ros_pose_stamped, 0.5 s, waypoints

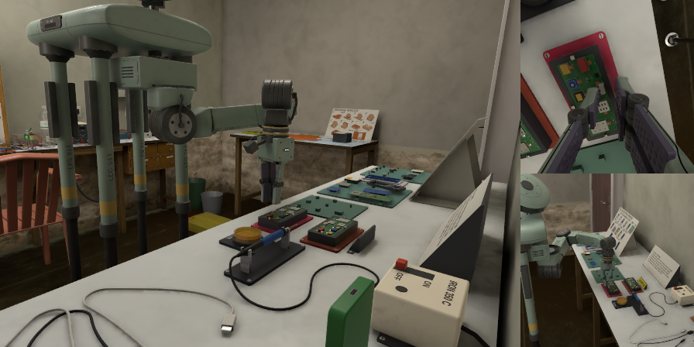R 558 32 64, 0 0 -100, -94 33 0, 17. Base. Camera 999 -647 289, -57 80 -21, 81 58 3
pose: {position: {x: 0.5584, y: 0.0324, z: 0.0636}, orientation: {x: 0.578, y: -0.816, z: 0.000, w: 0.002}}
gripper: {position: 0.0173}
base: {forward: 0.0000, left: 0.0000, turn_left: 0.000}

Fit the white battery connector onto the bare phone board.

pose: {position: {x: 0.5556, y: 0.0322, z: 0.0631}, orientation: {x: 0.167, y: -0.986, z: -0.001, w: 0.000}}
base: {forward: 0.0000, left: 0.0001, turn_left: 0.000}
